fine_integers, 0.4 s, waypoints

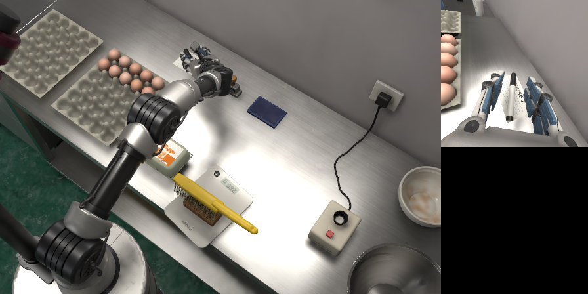R 755 235 72, 42 73 -54, 87 -50 0, 52. Camera -43 -483 1391, 38 29 -87, 60 -80 0
75549,23520,7211,-20772,-12064,-11389,5161

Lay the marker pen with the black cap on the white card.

72541,22576,13685,-20793,-12028,-11386,10878
